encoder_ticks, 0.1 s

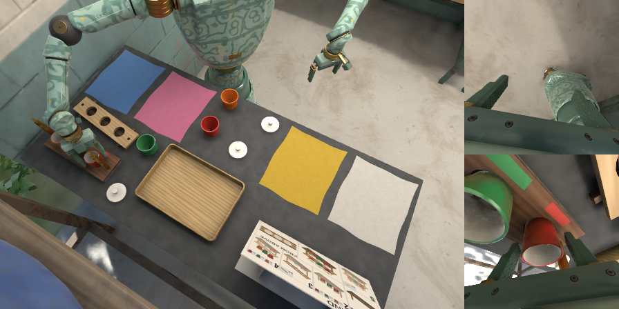R joints 87 91 -118 68 -64 46 -63, 357 -683 56, 38 5 -93, -14 99 0, 76. L joints 40 73 -54 127 98 -101 81, 343 332 85, 0 0 -100, 0 -100 0, 110. Torso joints 342. Base. Camera 935 -290 1035, -37 12 -92, 35 93 -2
3035,3084,707,2819,1315,2567,1335,76,2502,2879,1439,3491,3168,900,2972,110,342,0,0,2048

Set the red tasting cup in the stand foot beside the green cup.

3035,3084,707,2819,1314,2567,1336,80,2502,2879,1439,3491,3167,900,2971,110,342,0,0,2048
